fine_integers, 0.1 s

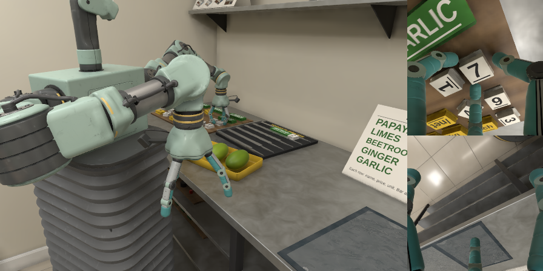R 439 -109 189, 0 0 -100, 0 100 0, 142, tips 0 -82 147, 71 41 147, -71 41 147. L 33 776 29, 0 0 -100, 93 -36 0, 52, tips 0 34 147, 29 -17 146, -30 -16 147. Base. Camera 751 -554 523, -49 79 -36, 85 53 0
43920,-10941,18893,-25,-31392,-6,14210,0,-8184,14667,7071,4081,14674,-7070,4079,14674,3261,77603,2880,-25895,-17745,-54,5170,0,3396,14669,2927,-1686,14648,-2954,-1645,14661,0,0,0

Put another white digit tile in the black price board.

43929,-10944,18887,-24,-31400,-5,14210,0,-8180,14669,7068,4079,14675,-7068,4078,14675,3241,77604,2898,-25897,-17747,-50,4678,0,2996,14669,2627,-1486,14648,-2554,-1445,14661,-12,6,2
